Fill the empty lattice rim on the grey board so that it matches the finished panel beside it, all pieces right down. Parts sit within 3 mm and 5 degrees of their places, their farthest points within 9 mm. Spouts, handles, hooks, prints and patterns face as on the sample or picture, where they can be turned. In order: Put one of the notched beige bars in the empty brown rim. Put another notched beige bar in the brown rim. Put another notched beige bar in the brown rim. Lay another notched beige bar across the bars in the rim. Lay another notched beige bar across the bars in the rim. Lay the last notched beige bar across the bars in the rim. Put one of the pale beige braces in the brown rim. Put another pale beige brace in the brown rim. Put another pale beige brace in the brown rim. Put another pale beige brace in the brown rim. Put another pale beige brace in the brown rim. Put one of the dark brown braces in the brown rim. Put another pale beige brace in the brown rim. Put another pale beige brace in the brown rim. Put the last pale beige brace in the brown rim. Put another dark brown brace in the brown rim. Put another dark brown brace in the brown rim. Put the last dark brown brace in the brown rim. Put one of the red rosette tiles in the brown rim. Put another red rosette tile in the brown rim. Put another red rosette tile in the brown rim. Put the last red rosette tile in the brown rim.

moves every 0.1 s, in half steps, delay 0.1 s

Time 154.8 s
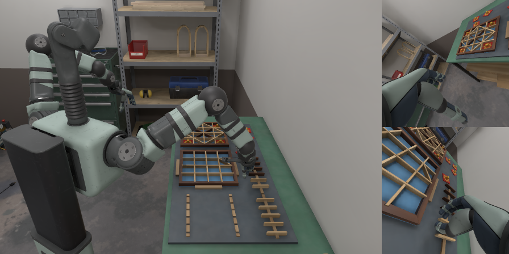C529 R562689486503600499534500594016t512525604i520554605m505554605r492534555e518586446 L423645564500600500450500413081t513510603i518411604m503411605r489410602e356560516

R546498401500472503500
R545500405500472503500
R541506410500472503500
R534512419502476501500
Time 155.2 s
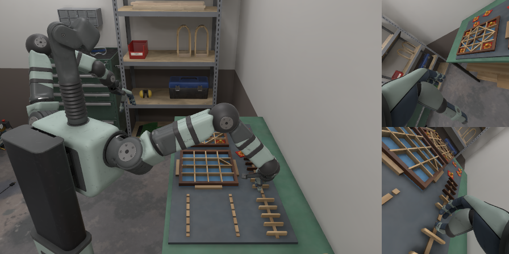C529 R573690466501600500513500599016t512525604i520554605m505554605r492534555e526595431 L423645564500600500450500413081t513510603i518411604m503411605r489410602e356560516

R521514445502486501500
R511516468500492500500
R503512487
R500508497
